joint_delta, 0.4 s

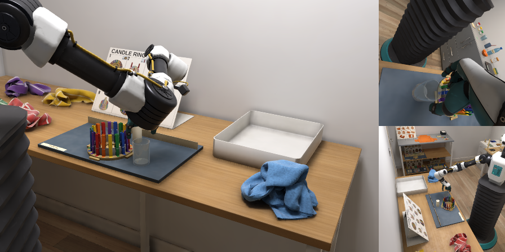R joints 10 53 95 93 -110 -107, 345 -407 119, 12 7 -99, -49 87 0, 46, tips 15 5 124, 15 88 126, 7 44 75, -10 40 66, -21 39 60. Torso joints 461. Base. Camera -810 -501 586, 93 -4 -36, -3 -100 3

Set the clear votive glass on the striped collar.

R499470482458495475498t500503500i500498500m500500500r500500500l500500500 B500500500
